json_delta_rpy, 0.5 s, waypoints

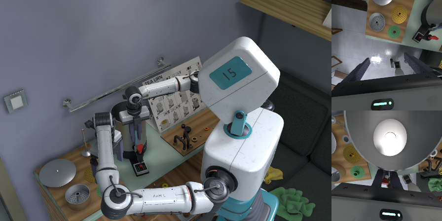R 556 -52 176, 0 0 -100, -62 -79 0, 22. L 478 240 291, 0 0 -100, 0 -100 0, 128. Base. Camera -160 923 1384, 37 -66 -65, -86 -51 1

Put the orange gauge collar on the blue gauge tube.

{"right": {"position": {"x": -0.3, "y": -5.4, "z": 97.5}, "rotation": {"roll": -0.1, "pitch": 0.0, "yaw": 1.9}}, "left": {"position": {"x": -0.2, "y": 0.0, "z": 0.1}}}
